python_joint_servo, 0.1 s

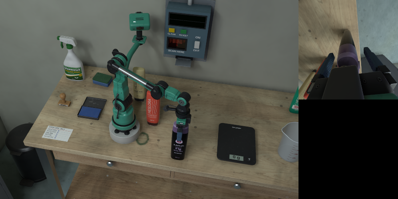R joints 19 -4 102 0 90 -19, 267 -92 181, 0 0 -100, 0 -100 0, 76. Camera 310 -984 1215, -14 70 -70, 98 20 0
arm.servo_j([0.330, -0.068, 1.789, -0.001, 1.570, -0.330])
arm.gripper.move(0.076)

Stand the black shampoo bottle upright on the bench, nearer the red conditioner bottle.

arm.gripper.move(0.036)
